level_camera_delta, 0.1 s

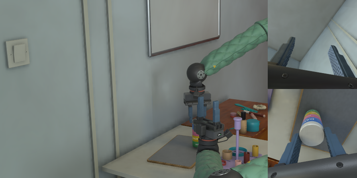R 253 580 1803, 0 100 0, -100 0 -6, 46. L 246 412 1475, 0 -100 0, -55 0 83, 66. Camera 717, -1 23 97, 100 4 0

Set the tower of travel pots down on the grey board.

R500507500500500500495 L500500500
